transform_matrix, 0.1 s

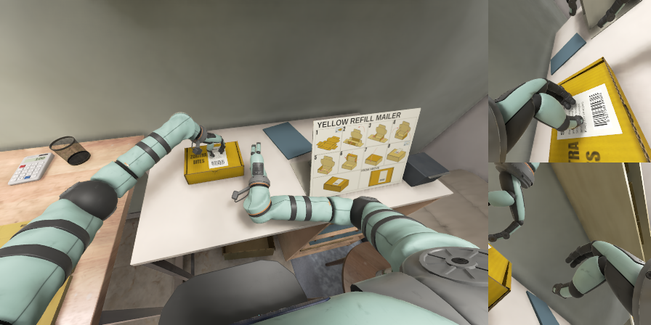R 491 -148 141, 84 -26 -48, 47 -8 88, 45, tips 13 11 104, 18 68 105, 3 68 105. L 581 -10 86, 1 0 -100, -45 89 0, 24, tips 12 -21 104, 18 -57 105, 4 -58 106. Base. Head -12 46. Camera 104 -17 574, 63 -14 -76, -21 -98 1
right matrix: 0.265 0.474 0.840 0.491 0.962 -0.076 -0.261 -0.148 -0.060 0.877 -0.476 0.141; gripper: 0.045; thumb: 0.013 0.011 0.104; index: 0.018 0.068 0.105; middle: 0.003 0.068 0.105
left matrix: -0.894 -0.448 0.007 0.581 -0.448 0.894 0.004 -0.010 -0.009 0.000 -1.000 0.086; gripper: 0.024; thumb: 0.012 -0.021 0.104; index: 0.018 -0.057 0.105; middle: 0.004 -0.058 0.106
base: 0.000 0.000 0.000
head: -0.210 0.803

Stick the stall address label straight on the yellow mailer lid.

right matrix: 0.271 0.472 0.839 0.492 0.961 -0.078 -0.267 -0.177 -0.061 0.878 -0.474 0.146; gripper: 0.049; thumb: 0.013 0.008 0.104; index: 0.018 0.070 0.105; middle: 0.003 0.070 0.105
left matrix: -0.895 -0.447 0.003 0.581 -0.447 0.895 0.003 -0.011 -0.004 0.001 -1.000 0.077; index: 0.017 -0.058 0.105; middle: 0.003 -0.058 0.106
head: -0.208 0.802
